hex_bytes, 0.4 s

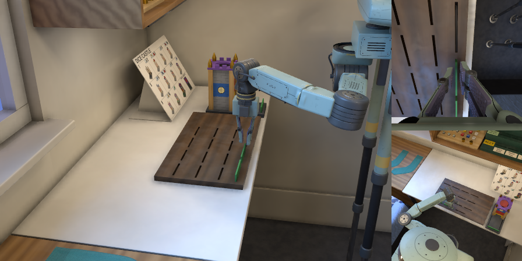R 153 696 1399, 0 100 1, 97 0 -24, 14. Base. Camera 770, -1 43 90, 100 3 0

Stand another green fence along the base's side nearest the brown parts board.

6F67F6827800800800E21800800800
